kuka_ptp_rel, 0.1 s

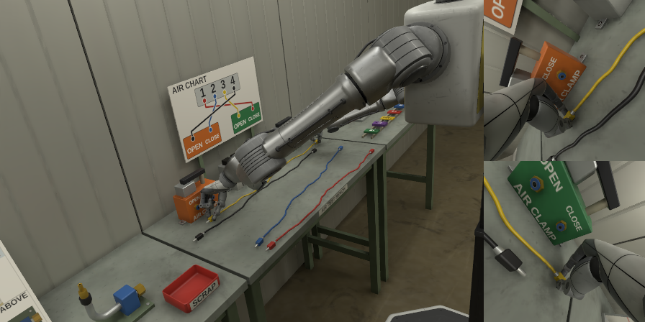R joints 33 37 -47 65 4 -51 42, 740 -428 18, 3 -44 -90, 100 1 4, 0, tips 17 39 133, 17 63 135, 7 47 76, -11 43 67. L joints 47 41 -80 74 12 -60 69, 726 327 18, 2 44 -90, -100 -2 -3, 0, tips 17 -40 134, 17 -64 135, 7 -47 76, -11 -44 67. Torso joints 889. Base. Camera -227 1085 720, 65 -65 -39, -75 -64 -16

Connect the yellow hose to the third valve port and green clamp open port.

R: GRIP(0.1)
L: SET_middle({middle_x 0.0, middle_y -0.1, middle_z -1.6})
L: SET_ring({ring_x 0.0, ring_y 0.0, ring_z -1.8})
